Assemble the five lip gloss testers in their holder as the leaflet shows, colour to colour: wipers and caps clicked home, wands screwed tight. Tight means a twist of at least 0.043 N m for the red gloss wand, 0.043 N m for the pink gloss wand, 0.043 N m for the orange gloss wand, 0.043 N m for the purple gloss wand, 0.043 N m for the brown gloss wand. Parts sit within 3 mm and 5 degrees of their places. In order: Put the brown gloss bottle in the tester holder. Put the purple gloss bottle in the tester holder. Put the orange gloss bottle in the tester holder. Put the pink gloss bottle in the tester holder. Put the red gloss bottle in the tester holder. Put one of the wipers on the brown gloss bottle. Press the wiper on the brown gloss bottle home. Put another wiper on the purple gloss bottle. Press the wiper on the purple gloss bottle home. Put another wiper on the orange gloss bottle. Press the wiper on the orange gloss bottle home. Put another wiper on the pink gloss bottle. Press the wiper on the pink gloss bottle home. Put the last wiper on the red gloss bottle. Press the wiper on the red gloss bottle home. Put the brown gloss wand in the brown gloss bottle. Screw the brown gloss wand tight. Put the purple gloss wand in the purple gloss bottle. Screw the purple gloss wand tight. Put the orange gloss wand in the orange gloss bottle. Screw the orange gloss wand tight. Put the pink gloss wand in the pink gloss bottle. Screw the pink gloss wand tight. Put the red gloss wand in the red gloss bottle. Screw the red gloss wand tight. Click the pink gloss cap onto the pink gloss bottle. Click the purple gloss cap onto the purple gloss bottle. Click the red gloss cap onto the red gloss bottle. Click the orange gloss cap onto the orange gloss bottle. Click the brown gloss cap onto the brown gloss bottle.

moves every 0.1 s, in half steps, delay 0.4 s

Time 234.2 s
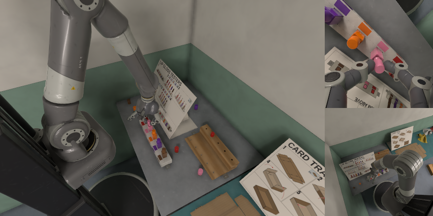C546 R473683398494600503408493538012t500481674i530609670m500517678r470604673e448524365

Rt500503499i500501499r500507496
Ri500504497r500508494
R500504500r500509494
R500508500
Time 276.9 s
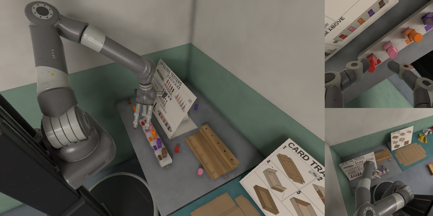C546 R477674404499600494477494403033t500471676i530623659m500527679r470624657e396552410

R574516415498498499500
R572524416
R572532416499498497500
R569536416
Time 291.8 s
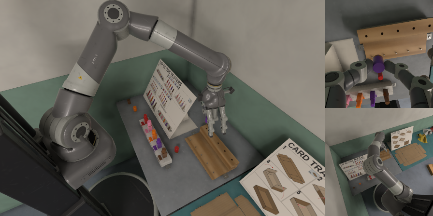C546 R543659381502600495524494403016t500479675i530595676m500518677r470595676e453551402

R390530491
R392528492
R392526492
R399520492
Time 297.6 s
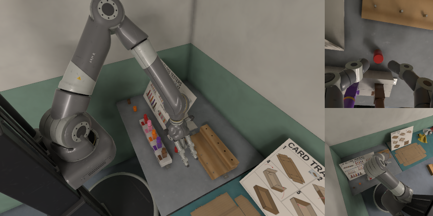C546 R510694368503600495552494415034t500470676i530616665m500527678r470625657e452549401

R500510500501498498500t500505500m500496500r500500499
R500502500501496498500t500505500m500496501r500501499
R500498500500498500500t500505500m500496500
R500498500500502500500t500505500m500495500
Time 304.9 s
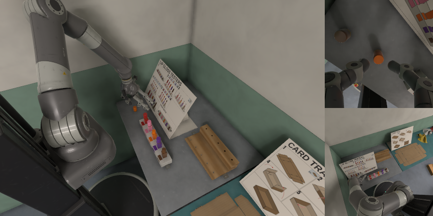C546 R444695445505600498592494462034t500470676i530625657m500527678r470624657e399546406

R500510500500496500500t500505500m500496501
Rt500504500m500497501r500501499
Rt500505500m500496500
R500500500501502498500t500505500i500501499m500495500
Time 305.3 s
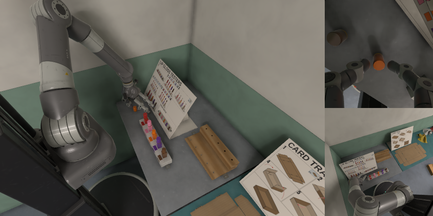C546 R445700446505600497592494462029t500473676i530624657m500525677r470624658e399550409

Rt500505500m500495500
R500500500500502500500t500503499m500494498r500499501
Rt500510496i500498501m500482493r500494505
Rt500517492i500495504m500472486r500493506
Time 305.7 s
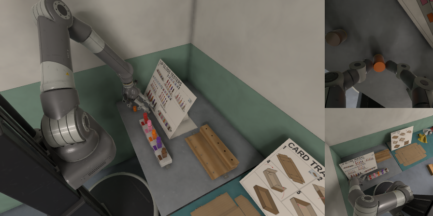C546 R444701446506600498593494463021t500478676i530623658m500522678r470625657e399550410

R501498498t500520491i500492506m500470485r500492506
R501492498t500520491i500494505m500469485r500492506
R501482498500496500500i500496503m500470486r500492506
R502472494500482500500i500498501r500492505
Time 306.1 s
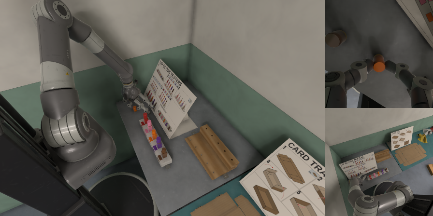C546 R444701446506600498592494462017t500479675i530618663m500519678r470620661e399550410

R506460485500464500500r500492505
R512448467500446500500i500498501r500492505
R518438452500432500500i500495503r500492505
R523434441499424502500i500494503r500492504
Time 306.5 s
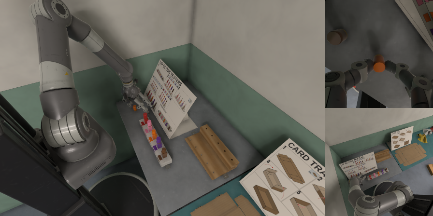C546 R445697445506600498595494468016t500480675i530610669m500519677r470611668e400547407

R529436435497420501500i500495503r500493503
R531440432498418499500i500496502r500495502
R533444430498418499500i500496502r500496502
R534452431497416501500
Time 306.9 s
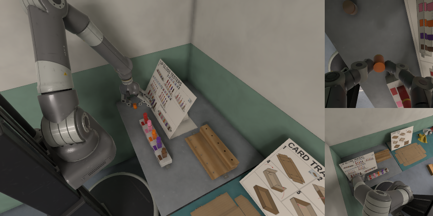C546 R448684435506600502598494517016t500480675i530604672m500519677r470601674e409533393

R536458433497414501500i500497501
R535466437497418501500i500497501
R533474440497424501500i500497501
R533482445497426501500i500497501
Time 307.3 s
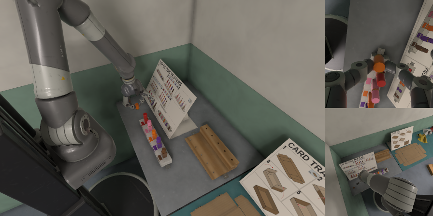C546 R456672421505600505569493572016t500480675i530600674m500519677r470595676e419521372

R534488450498428499500
R534494450498430499500
R535500451498430499500
R535506451498432499500
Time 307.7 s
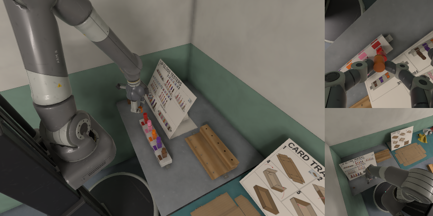C546 R464665406501600506508494599016t500480675i530595676m500519677r470594676e424517358

R535512451498434499500
R537520448500434500500
R538526451499442502500
R532526459498458499500
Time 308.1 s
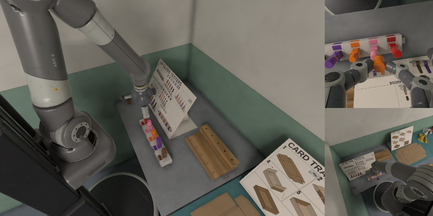C546 R471665396498600506462494592016t500480675i530595676m500519677r470594677e428517354

R522518471498474499500
R507508486498488499500
R502502497
hold
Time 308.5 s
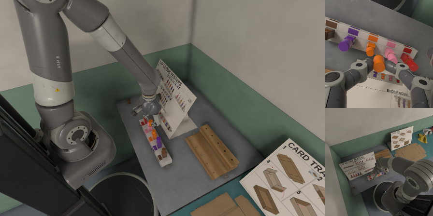C546 R479670386495600505427493569016t500480675i530595676m500519677r470594677e435518356

hold
R500512500498500496500e502504518
R500524500496500495500
R499526502
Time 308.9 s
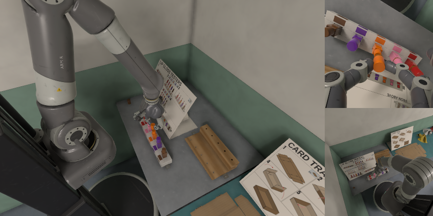C546 R480671384495600504424494564016t500480675i530595676m500519677r470594677e436519357

R500520500498500499500
R501510498
hold
hold
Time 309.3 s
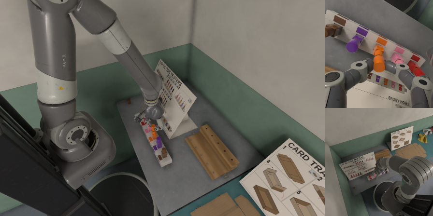C546 R480675385498600502424497565016t500480675i530595676m500519677r470594677e438520361

hold
R500516500
R500530500
R500530500
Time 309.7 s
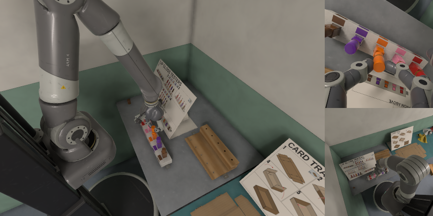C546 R480677385498600502424497564016t500480675i530595676m500519677r470594677e439521362

R500522500
R498512499
hold
hold
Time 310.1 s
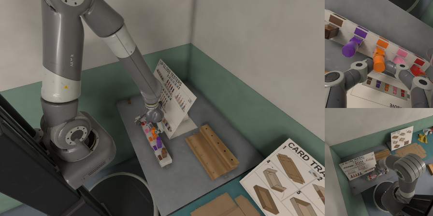C546 R480681385498600501424497565016t500480675i530595676m500519677r470594677e443523366

R500502500t500515494m500477490
R500500500t500505498m500492497
Rt500499500m500501500
Rt500498500m500501500
Rt500497500m500502500
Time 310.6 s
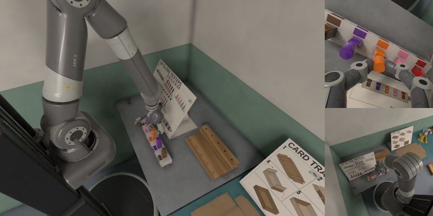C546 R480682385498600502424497564016t500480675i530595676m500519677r470594677e444523366

Rt500496500m500503500
Rt500493500i500514493m500505500r500515492
Ri500520489r500517491
R498498499t500496501i500520488r500517490
R500492500i500516489r500516489
R500484500i500511491r500513490
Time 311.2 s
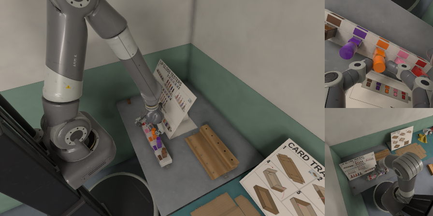C546 R480682385498600502424497564024t500476675i530595676m500523678r470595676e444523366

R500476500r500509492
R499470502500498500500i500504497r500505496
R493462514501490498500
R483460529503480499500
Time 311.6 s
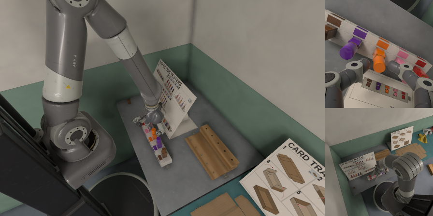C546 R480681385498600502424497565033t500471676i530621660m500527678r470620661e442523365

R467466555503472499500
R455474581503464499500
R447486597503462499500
R443498602504460501500
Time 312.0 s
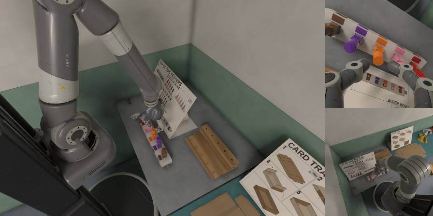C546 R479674387499600503420497560033t500471676i530625657m500527678r470625657e435519359

R441508602504460501500
R441512602506460502500e495516550
R441518602506460502500
R440524599506458502500
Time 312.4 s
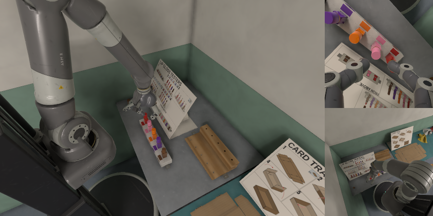C546 R468669405498600504407497537033t500471676i530625657m500527678r470625657e431519362

R442530596506458502500
R442536596506458502500
R443542595508460503500
R446548591507462504500
